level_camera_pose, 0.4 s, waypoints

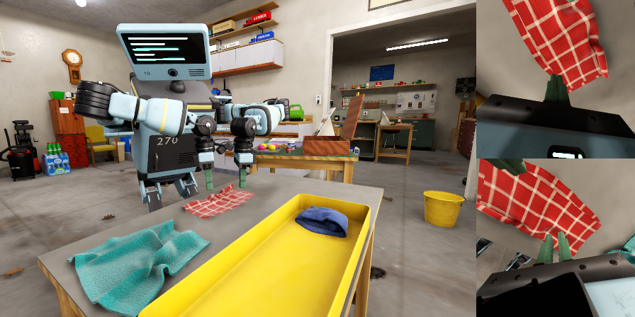R -104 233 757, 7 100 -4, 12 -5 -99, 11. L 10 242 798, -3 100 2, -18 -3 98, 0. Base. Camera 302, 0 18 98, 100 2 0
R474558439507600496512495401011 L503561450497600502482497598000 B500500500

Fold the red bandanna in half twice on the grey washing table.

R486562428501600500568499427004 L506562457499600501431498572000
